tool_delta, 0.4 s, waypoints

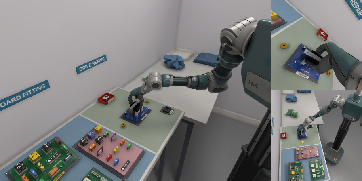R 8 611 811, 0 100 0, -85 0 53, 42, tips 15 18 124, 24 75 125, 6 75 125, -10 43 56, -22 41 51. Base. Camera 681, 0 53 85, 100 -1 0

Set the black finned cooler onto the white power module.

R500500501500500500511t500493500i500507500m500506500r500500501l500500500 B500500500
